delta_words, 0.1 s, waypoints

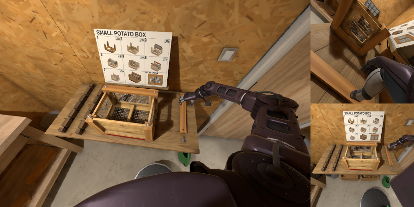R 213 588 413, 1 100 6, -98 0 17, 54, tips 13 6 105, 17 73 105, 3 72 105, -10 73 103, -23 75 92. Base. Head -11 54. Camera 701, 0 81 58, 100 0 0

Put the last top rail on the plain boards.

R right 1 down 18 tipnear 1 close 1t500500500i500500500m500500500r500499500l500499500 B500500500
